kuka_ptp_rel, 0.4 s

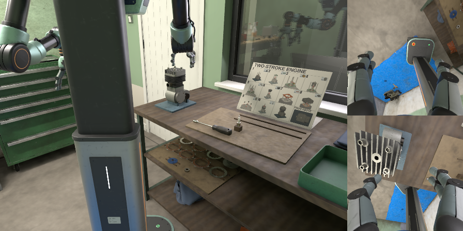R joints 26 3 84 3 -110 117, 571 -269 279, 0 0 -100, -47 -89 0, 103, tips 0 -60 146, 12 59 147, -12 60 147. L joints -30 12 135 11 -103 99, 277 253 239, 0 0 -100, 0 -100 0, 126, tips 0 75 145, 12 -74 147, -12 -74 147. Torso joints 943. Base. Camera -784 -250 540, 92 3 -40, 2 -100 -2

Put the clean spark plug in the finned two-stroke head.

R: PTP_REL {A1 -10.10, A2 16.01, A3 7.17, A4 16.43, A5 3.07, A6 -22.87}
R: GRIP(75.2)
R: SET_thumb({thumb_x 0.0, thumb_y 8.0, thumb_z 0.0})
R: SET_index({index_x 0.0, index_y -15.6, index_z -0.2})
R: SET_middle({middle_x 0.0, middle_y -14.7, middle_z -0.2})
L: PTP_REL {A1 -0.09, A2 0.59, A3 -0.03, A4 0.58, A5 0.21, A6 0.42}
